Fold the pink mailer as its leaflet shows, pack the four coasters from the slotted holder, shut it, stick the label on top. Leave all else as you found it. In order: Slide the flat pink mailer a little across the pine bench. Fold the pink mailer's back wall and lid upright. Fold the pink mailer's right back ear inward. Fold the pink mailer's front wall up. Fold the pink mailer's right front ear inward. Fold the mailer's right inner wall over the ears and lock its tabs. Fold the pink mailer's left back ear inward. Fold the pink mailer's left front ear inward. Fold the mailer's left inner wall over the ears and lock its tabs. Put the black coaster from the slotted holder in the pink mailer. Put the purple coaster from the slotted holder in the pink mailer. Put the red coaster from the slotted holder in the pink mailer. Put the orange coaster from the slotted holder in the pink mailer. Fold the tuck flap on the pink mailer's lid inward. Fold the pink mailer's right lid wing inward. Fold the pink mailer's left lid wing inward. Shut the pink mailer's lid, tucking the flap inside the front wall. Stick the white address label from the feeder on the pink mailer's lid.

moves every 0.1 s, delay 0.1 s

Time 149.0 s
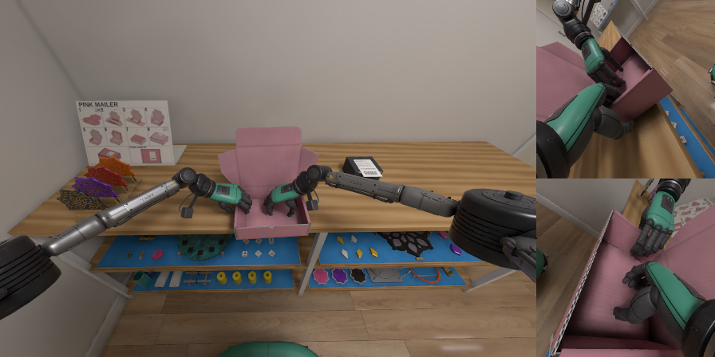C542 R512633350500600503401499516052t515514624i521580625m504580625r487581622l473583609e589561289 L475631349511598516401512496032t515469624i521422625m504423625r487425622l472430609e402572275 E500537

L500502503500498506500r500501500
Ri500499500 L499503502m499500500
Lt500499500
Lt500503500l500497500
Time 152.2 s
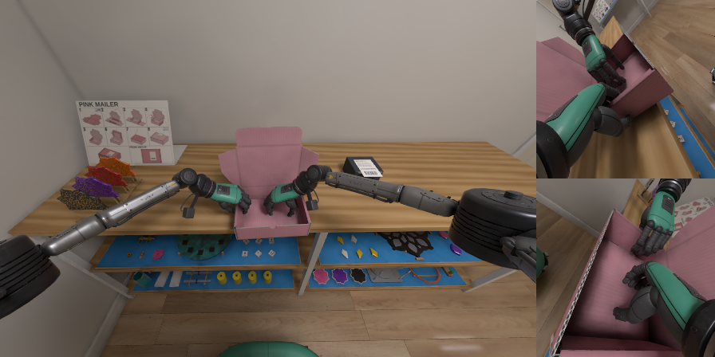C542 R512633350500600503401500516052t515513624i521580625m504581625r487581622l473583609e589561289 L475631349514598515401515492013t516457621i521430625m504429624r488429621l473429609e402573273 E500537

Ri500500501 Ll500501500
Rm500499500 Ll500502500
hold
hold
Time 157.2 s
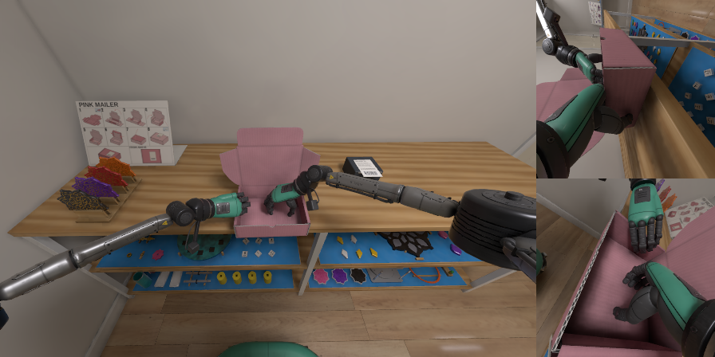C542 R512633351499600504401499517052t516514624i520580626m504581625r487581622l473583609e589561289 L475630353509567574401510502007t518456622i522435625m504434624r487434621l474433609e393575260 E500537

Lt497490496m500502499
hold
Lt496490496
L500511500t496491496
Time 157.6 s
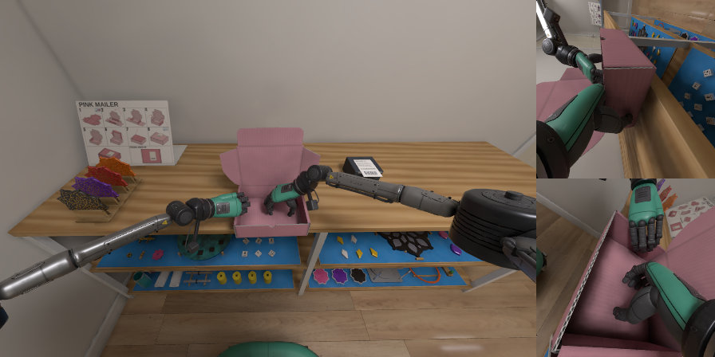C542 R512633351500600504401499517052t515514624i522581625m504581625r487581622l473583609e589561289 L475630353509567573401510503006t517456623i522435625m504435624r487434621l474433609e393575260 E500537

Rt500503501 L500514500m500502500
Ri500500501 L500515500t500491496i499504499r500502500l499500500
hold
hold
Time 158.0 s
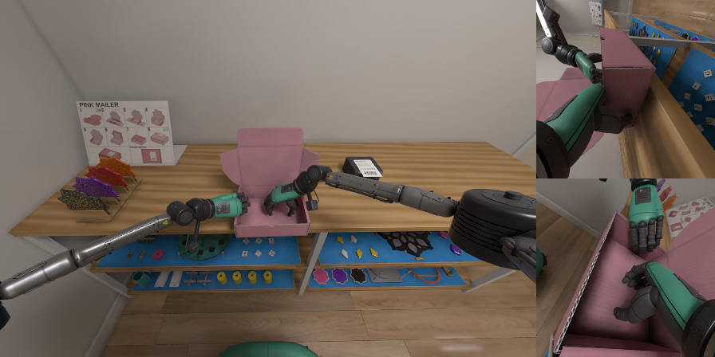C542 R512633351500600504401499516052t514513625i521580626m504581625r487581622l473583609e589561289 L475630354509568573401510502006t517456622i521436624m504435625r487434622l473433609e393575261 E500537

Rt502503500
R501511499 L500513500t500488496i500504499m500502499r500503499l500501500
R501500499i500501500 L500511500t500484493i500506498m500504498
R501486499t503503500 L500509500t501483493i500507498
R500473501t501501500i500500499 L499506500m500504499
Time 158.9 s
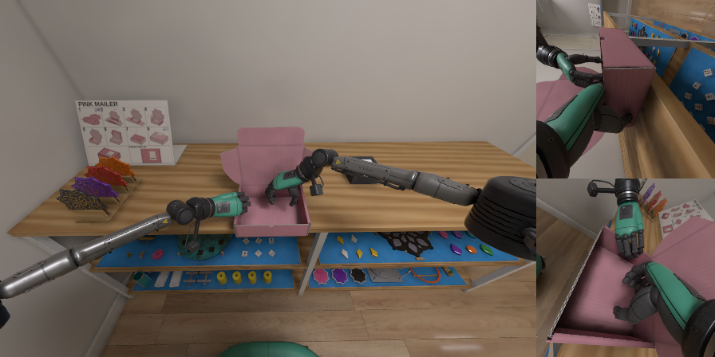C542 R515616355500600503403499523051t516514624i521580625m504581625r487581622l473583609e593553289 L475630355509567574401509503005t517455623i521436624m504435625r487435622l473433609e394575261 E500537

R523470521500514501500t499499500 L498505515503501500500e505498509
R531473508501515503500 L498504514
R537476497501515503500 L497504515
R540479492501515503500 L498504514503501501500
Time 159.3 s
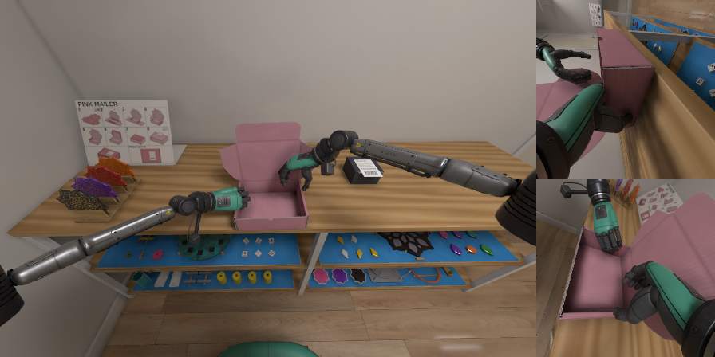C542 R527604359498600505410496544052t515513624i521580625m504581625r487581622l473583609e603547283 L474630361510567573401510504005t518455623i521436624m504435625r487435622l473434609e396574265 E500537

R537480492502514503500 L499504513
R523488495501508502500 L499504509
hold
R499501501499500500500
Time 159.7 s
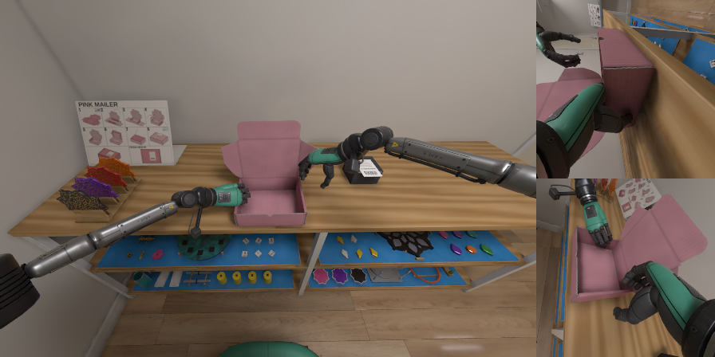C542 R537598357495600507417492555052t515513624i521580625m504581625r487581622l473583609e611544275 L474630364510567573401509505005t518455623i521435624m504435625r487435622l473434609e398575267 E500537

R499502501
hold
hold
hold
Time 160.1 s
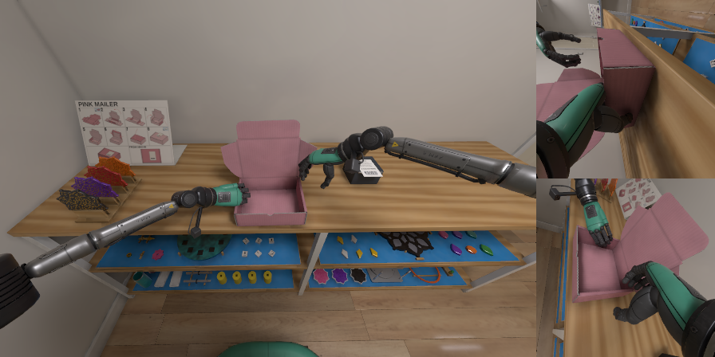C542 R537599356495600507417492555052t515513624i521580625m504581625r487581622l473583609e611544275 L474630364510567573401509505005t518455623i521435624m504435625r487435622l473434609e398575267 E500537

R500501501
hold
R500501501 Lt498485493i499508498m500505498r501503499
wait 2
Lt499492497i500504499m500503499r500501500
Lt501500500i501500500m500500501r499500500l501500500
Lt500501500i500499500m500499500r499499500l500499500
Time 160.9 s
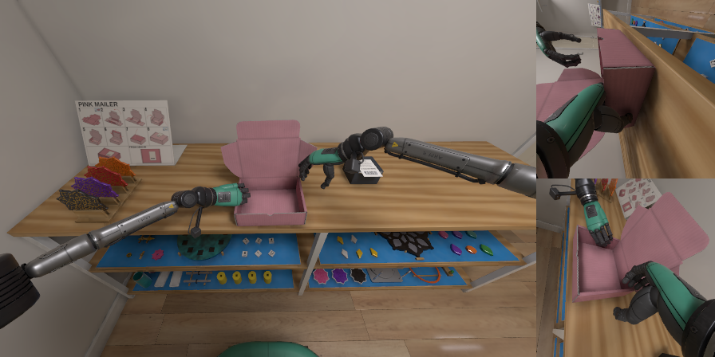C542 R538599356495600507417492555052t515513624i521580625m504581625r487581622l473583609e611544275 L474630364510567573401509505006t518456623i521435625m504435625r488434622l473434609e398575267 E500537

Lt500501500i500498500m500498500r500498500l500498500
Lt499502500i500498500m500497500r500497500l499497500
Lt499502500i500497500m500497500r500497500l500497500
Lt498516500i500491500m500492500r500492500l500492500
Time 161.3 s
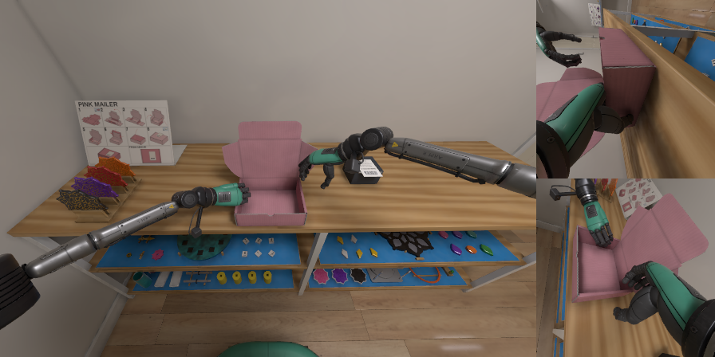C542 R538599356495600507417492555052t515513624i521580625m504581625r487581622l473583609e611544275 L474630365510566574401509505011t518458623i521432625m504432625r487431622l473431609e398575266 E500537

Lt498523501i500486500m500488500r500489500l499489500
Lt498521501i500489500m500491500r500492500l499492500
Li500496500m500496500r500497500
Lt499505500i500501500m500501500r500501500
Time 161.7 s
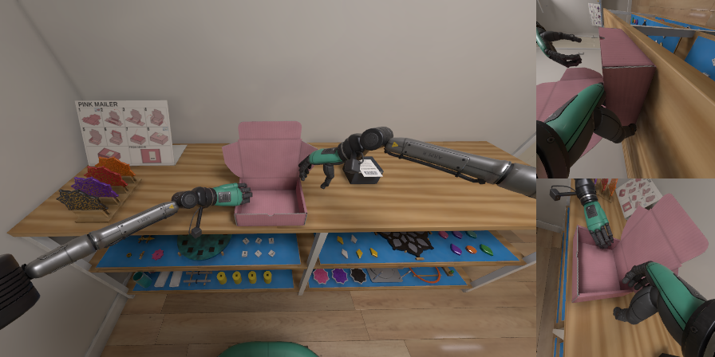C542 R538599356495600507417492555052t515513624i521580625m504581625r487581622l473583609e611544275 L474630365510566574401509505045t515480624i521420625m504421625r487422622l473421610e398575266 E500537

Li500503500m500503500
Li500503500m500502500
hold
R502498500 L498498498
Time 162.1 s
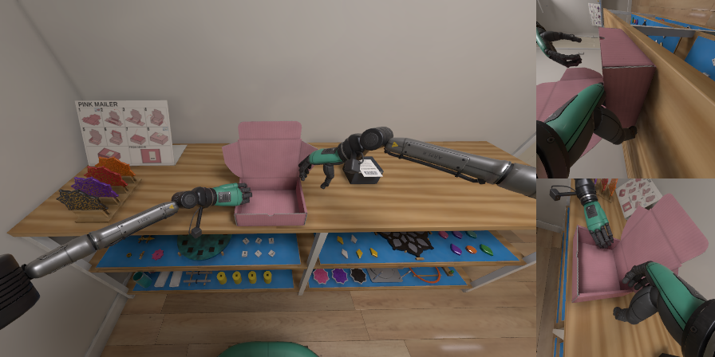C542 R538599356495600507417492555052t515513624i521580625m504581625r487581622l473583609e611544275 L474630365510566574401509505043t515482624i521423625m504424625r487423622l473421610e398575266 E500537

R507494499501498501500 L498486494t500501500
R511491498501497502500 L500475493500499499500
R513490496501497502500 L501470492496497497500
R513489496501497502500 L502473493491494495500
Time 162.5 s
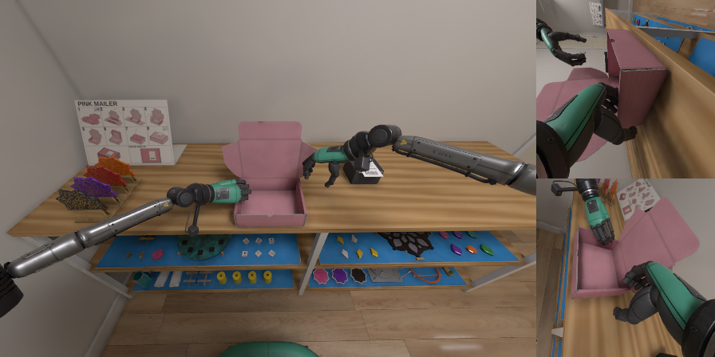C542 R542596355493599508415490552052t515513624i521580625m504581625r487581622l473583609e614544272 L474621361510568573401511503044t515482624i521424625m504424625r487423622l473421610e394571265 E500537

R513490497501497502500 L502477496488492494500
R512490497501496502500 L501480498486491493500e497490505
R512491497501496502500 L500480498485491493500
R512490497501497502500 L493478497484494493500
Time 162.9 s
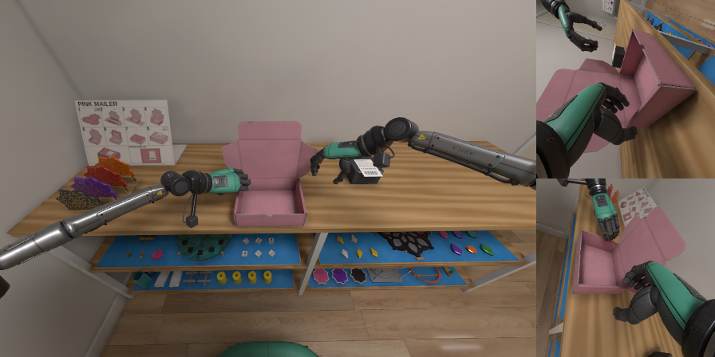C542 R547591354489599509413486547052t515513624i521580625m504581625r487581622l473583609e617543268 L474612359508580559403519488044t515483624i521424625m504424625r487423622l473421610e392566266 E500537

R513489497501497502500 L484471495484497494500
R512490497501497502500 L476467494483499495500
R512490497500497502500 L473465494482501495500
R512490497500497502500 L471465494482501494500
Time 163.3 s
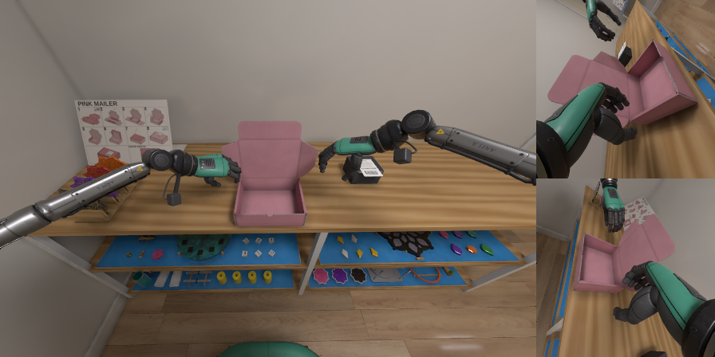C542 R551587353486599510412483544052t515513624i521580625m504581625r487581622l473583609e618543266 L467601357513590541405523481044t515483624i521424625m504424625r487423622l473421610e390562266 E500537

R512490498501497502500 L471464494482501495500
R512490497501497502500 L470465494482501495500
R512490496501497502500 L470465494482502495500
R510492498501497502500 L477473495486502496500
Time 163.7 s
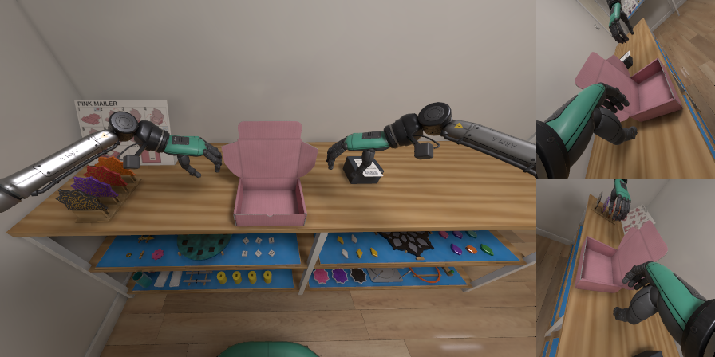C542 R557582351482598511410479539052t515513624i521580625m504581625r487581622l473583609e620542262 L453585353522597512406524476044t515483624i521424625m504424625r487423622l473421610e388554267 E500537

L489487497493501498500
R501500500
hold
hold
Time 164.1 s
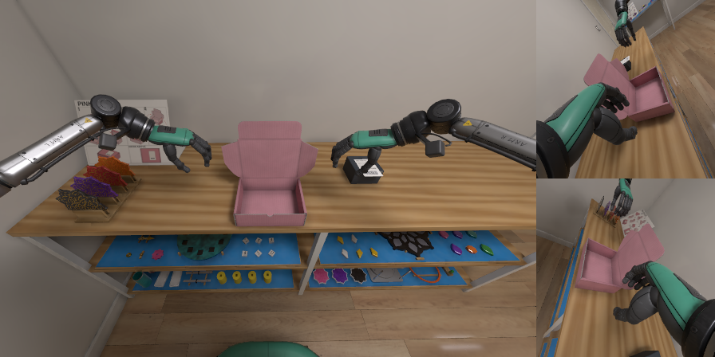C542 R558581351481598511410478537052t515513624i521580625m504581625r487581622l473583609e621542262 L450581352523597506406524475044t515483624i521424625m504424625r487423622l473421610e388553268 E500537

hold
hold
R499498499 L500499499
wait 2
L500500499
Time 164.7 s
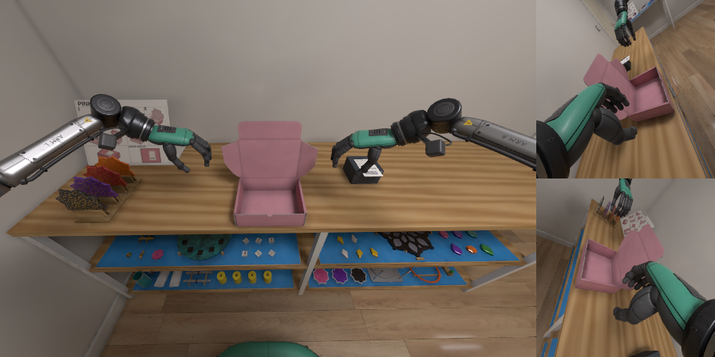C542 R558581351481598511410479537052t515513624i521580625m504581625r487581622l473583609e621542262 L450581351523597506406524475044t515483624i521424625m504424625r487423622l473421610e388553268 E500537

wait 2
R499499500500500501500
R496496500502500504500
R492491501504500507500
R489486501507500510500e503500494
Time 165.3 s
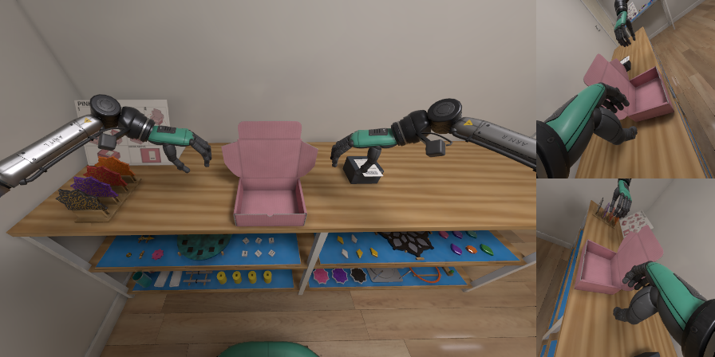C542 R557580351478597513411474537052t515513624i521580625m504581625r487581622l473583609e621543261 L450581351523597506406524475044t515483624i521424625m504424625r487423622l473421610e388553268 E500537

R488481502509501514500e505498490
R488476504511503517500
R490470506512506519500
R494466507513509520500
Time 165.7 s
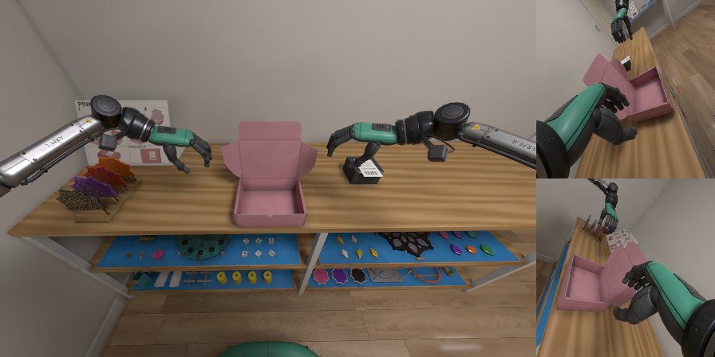C542 R551571353458587527420451534052t515513624i521580625m504581625r487581622l473583609e623543257 L450582351523597506406524475044t515483624i521424625m504424625r487423622l473421610e388553268 E500537

R500465509513512520500
R507465511512516519500
R516468512509520517500e507498481
R523475511506523514500e507496479
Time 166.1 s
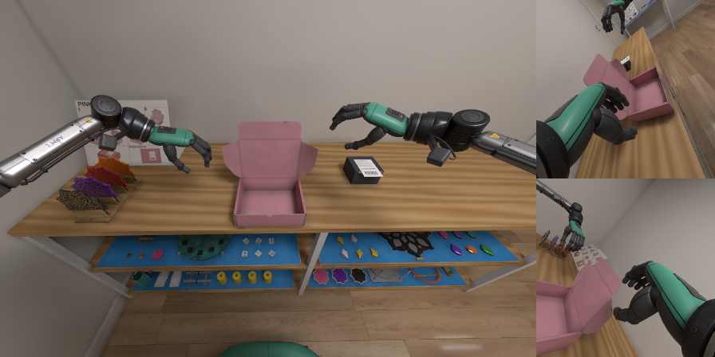C542 R552555358445566551445425537052t515513624i521580625m504581625r487581622l473583609e626544249 L450582351523597506406524475044t515483624i521424625m504424625r487423622l473421610e388553268 E500537

R529484510502525511500e506495480
R532495507497525507500
R532506502492524503500
R530516496487522500500e503491482
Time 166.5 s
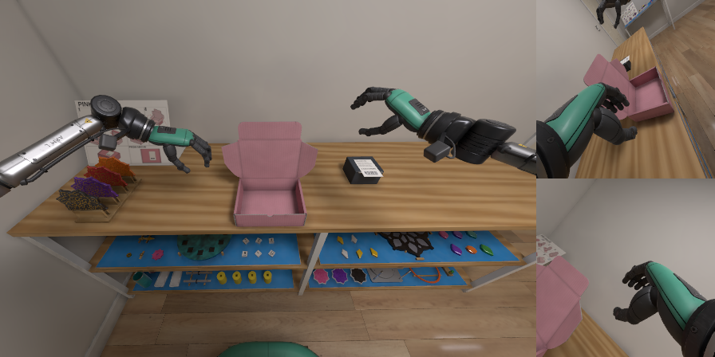C542 R565550363458559569472420552052t515513624i521580625m504581625r487581622l473583609e628541241 L450582352523597506406524475044t515483624i521424625m504424625r487423622l473421610e388553268 E500537

R527524490484520497500e502491483
R521533482480516494500
R516533476479512493500
R510535471477507492500
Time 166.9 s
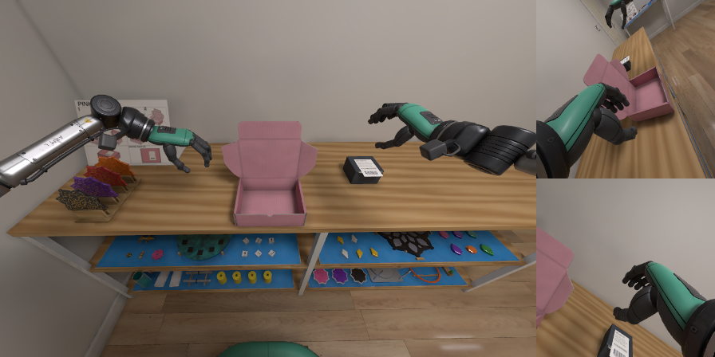C542 R576562357480578560485437576052t515513624i521580625m504581625r487581622l473583609e630537234 L450581351523597506406524475044t515483624i521424625m504424625r487423622l473421610e388553268 E500537

R505532469478504492500
R502528469480502493500e500489493 Le500500500
R501524471482500494500
R499519475485499495500
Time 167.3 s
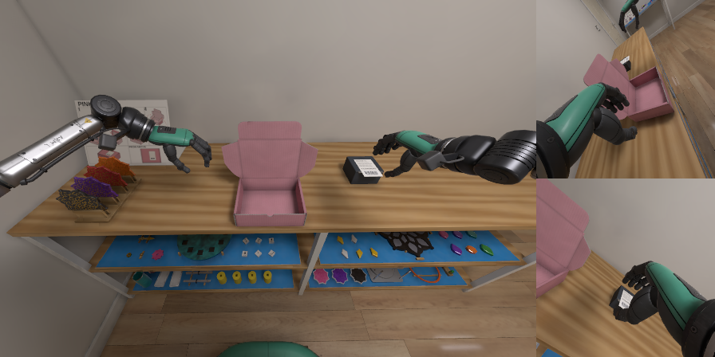C542 R579576343492594534485465592052t515513624i521580625m504581625r487581622l473583609e630533230 L450581351523597506406524475044t515483624i521424625m504424625r487423622l473421610e388553268 E500537

R499511482489499496500
R499507488493499498500
hold
hold
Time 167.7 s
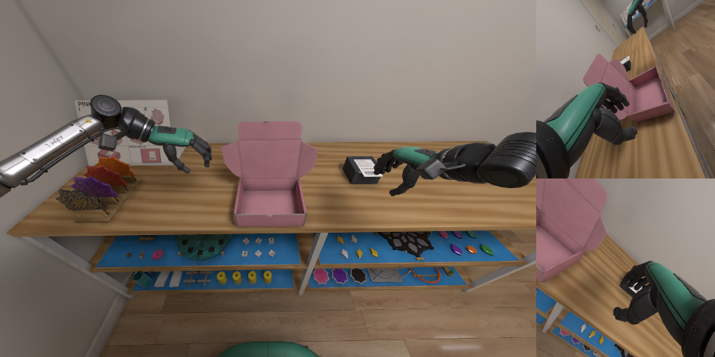C542 R579581335496598521482479596052t515513624i521580625m504581625r487581622l473583609e630531230 L450581351523597506406524475044t515483624i521424625m504424625r487423622l473421610e388553268 E500537

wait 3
L500499500
L501498500500500498500
L502496499502500495500
L503494499503500493500e496499494
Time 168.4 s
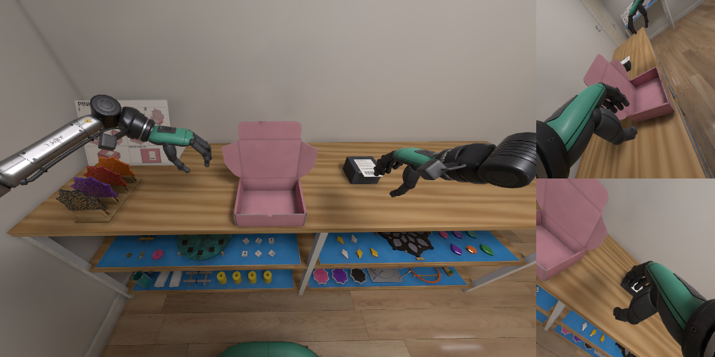C542 R579581335496598521482479596052t515513624i521580625m504581625r487581622l473583609e630532230 L451581351526596507407526475044t515483624i521424625m504424625r487423622l473421610e388554267 E500537

L503491499504501491500e495498494
L503487500505500488500e495500492
L502486501506499486500e494502490
L501481502508498484500e493500488
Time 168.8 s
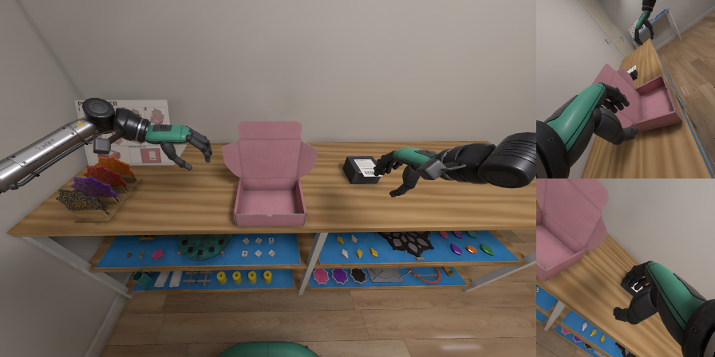C542 R579581335496598520482479596052t515513624i521580625m504581625r487581622l473583609e630532230 L452577351537592512411539477044t515483624i521424625m504424625r487423622l473421610e386553265 E500537

L498480503509496482500e492500487
L495476505509493481500e491499485
L490475508509490481500e491499484
L484473510509488482500e491498483
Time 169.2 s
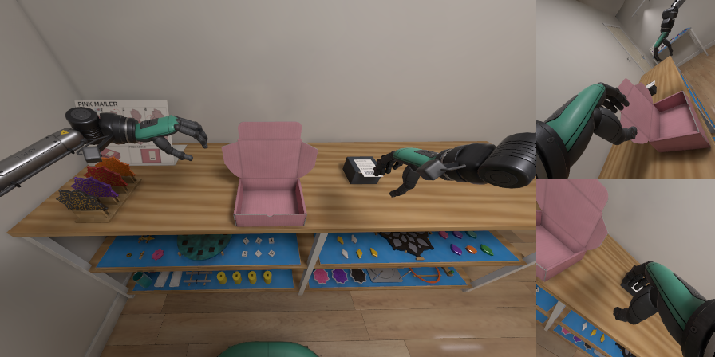C542 R579581335496598520482479596052t515513624i521580625m504581625r487581622l473583609e630532230 L452566354560575528428566478044t515483624i521424625m504424625r487423622l473421610e382553257 E500537

L478474512509485483500e491496482
L472476514507482483500e491495480
L466479515505479485500e492494481
L460485516503477487500e492492481
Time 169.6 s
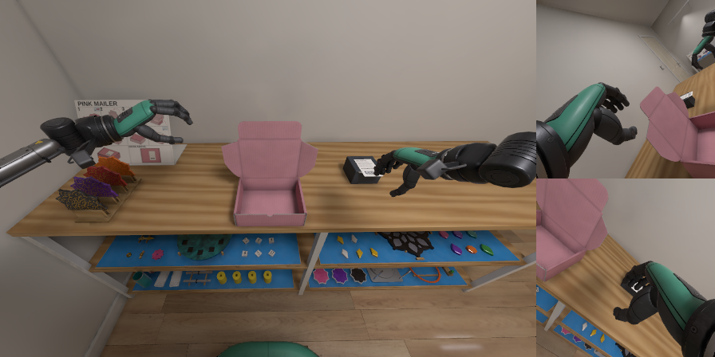C542 R579581335496598521482479596052t515513624i521580625m504581625r487581622l473583609e630532230 L441555360567554551453584472044t515483624i521424625m504424625r487423622l473421610e378551249 E500537

L456491515500476489500e493492482
L453499514496476491500e493489481
L453505511493476494500
L453512507490477496500
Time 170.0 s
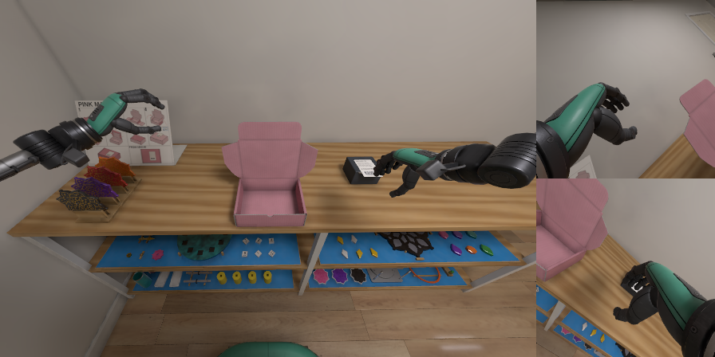C542 R579581336496598521482479596052t515513624i521580625m504581625r487581622l473583609e630532230 L422552368553547571479588457044t515483624i521424625m504424625r487423622l473421610e375546241 E500537

L456518502488478498500
L459523497485480500500
L460528492481483502500
L457531485478484505500
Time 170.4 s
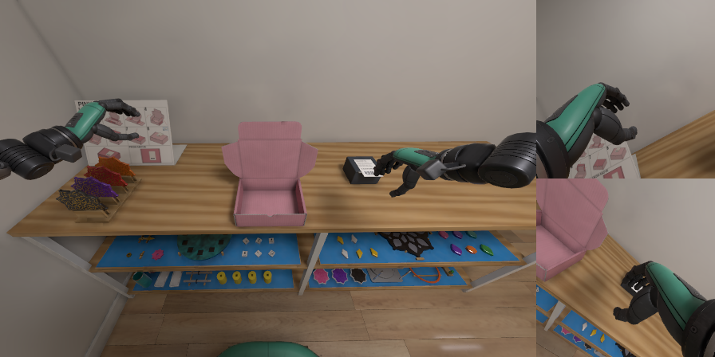C542 R579581336496598521482479596052t515513624i521580625m504581625r487581622l473583609e630532230 L402562368531562572497577436044t515483624i521424625m504424625r487423622l473421610e373540234 E500537

L455532477476485508500e498473483
L459531469474487510500
L465529463471491509500
L474523461473495508500
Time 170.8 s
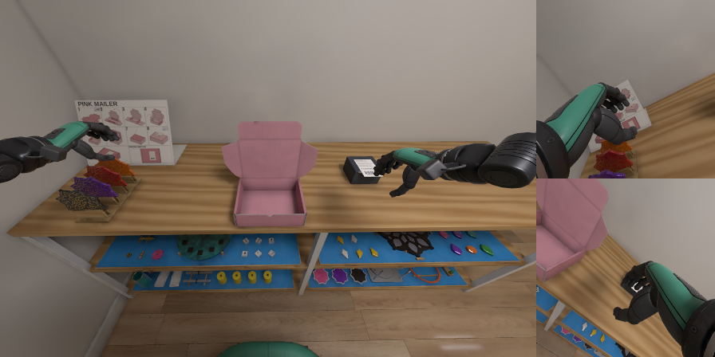C542 R579581335496598520482479596052t515513624i521580625m504581625r487581622l473583609e630532230 L386575358512583554504554416044t515483624i521424625m504424625r487423622l473421610e373531229 E500537

L483517463476498506500
L489513466479499504500e504479494
L494510470482501503500e505479496
L498506474484502502500e504483497
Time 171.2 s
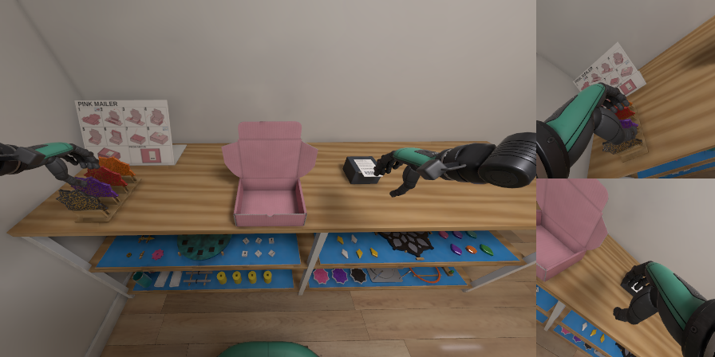C542 R579581336496598521482479596052t515513624i521580625m504581625r487581622l473583609e630532230 L376584339501598518504518402044t515483624i521424625m504424625r487423622l473421610e375518225 E500537

L500504479487502501500e503489498
L500502485491501500500e502492499
L500502490495501500500
hold
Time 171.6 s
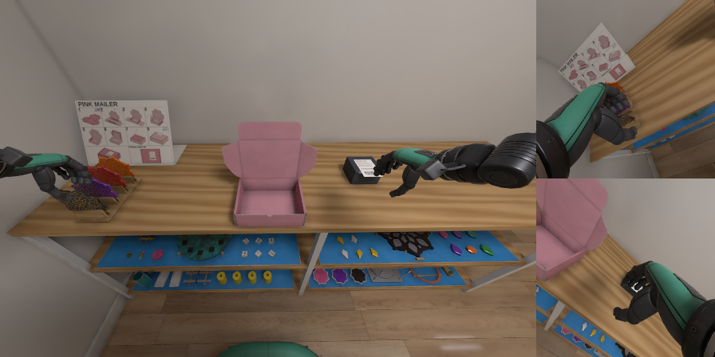C542 R579581336496598521482479596052t515513624i521580625m504581625r487581622l473583609e630532230 L376587330500600501501501400044t515483624i521424625m504424625r487423622l473421610e376515224 E500537

L500500499499500500500
hold
hold
B501502499
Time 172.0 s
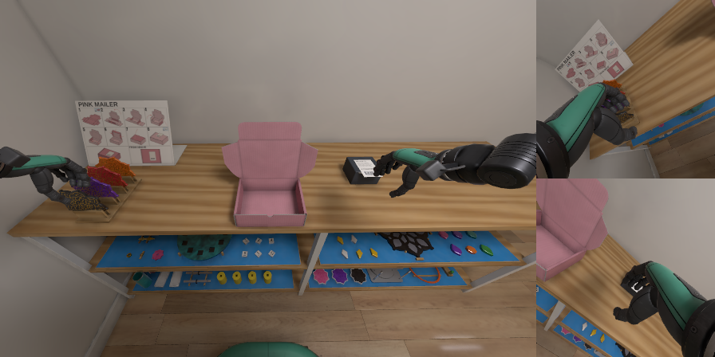C542 R579581336496598521482479596052t515513624i521580625m504581625r487581622l473583609e630532230 L376587329500600500501500400044t515483624i521424625m504424625r487423622l473421610e376515224 E500537

B505512494
B510526487
B515537482
B516541481
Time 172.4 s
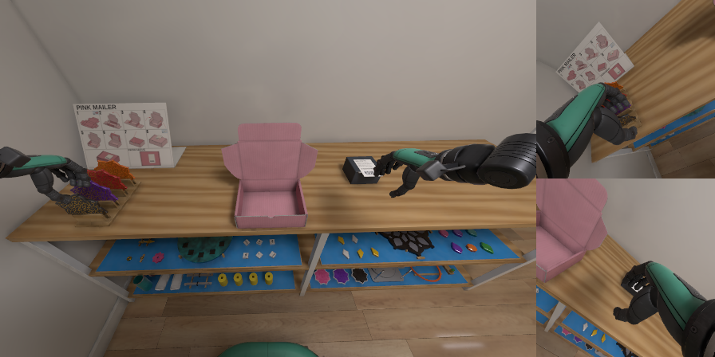C542 R579582336495598521482479596052t515513624i521580625m504581625r487581622l473583609e626532230 L375585330499600500501500400044t515483624i521424625m504424625r487423622l473421610e372515227 E500537

B514537482
B510524488
hold
hold
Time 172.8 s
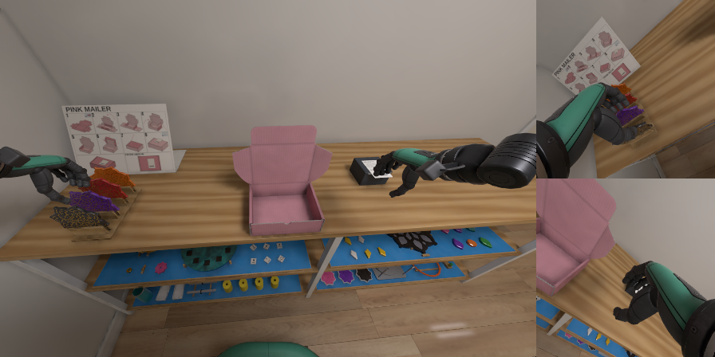C543 R580581335497598520482479596052t515513624i521580625m504581625r487581622l473583609e633532229 L377588329501600500501500400044t515483624i521424625m504424625r487423622l473421610e379515223 E500537

hold
hold
hold
hold
